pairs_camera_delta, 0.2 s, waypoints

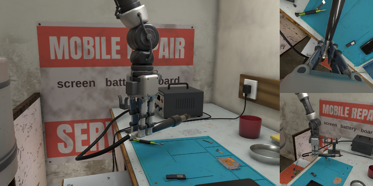R 5 103 675, -1 98 18, 66 14 -74, 17. Camera 326, 0 -98 -18

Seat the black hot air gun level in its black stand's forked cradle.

position x=-5 y=-28 z=+4 rotation rx=+0.4 ry=+0.1 rz=-0.3 grip=-7
